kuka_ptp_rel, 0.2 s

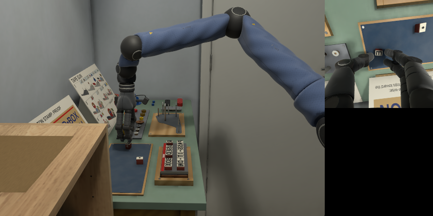R joints -12 124 1 94 -71 35 47, 622 -740 64, 4 5 -100, 53 84 6, 26, tips 0 -25 177, 15 24 178, -15 24 178. Torso joints 382. Base. Camera 875 383 523, -32 -90 -29, -94 34 -1

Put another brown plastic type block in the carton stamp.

PTP_REL {A1 -0.42, A2 -0.82, A3 -0.12, A4 0.45, A5 0.64, A6 -1.01, A7 0.41}
GRIP(26.3)
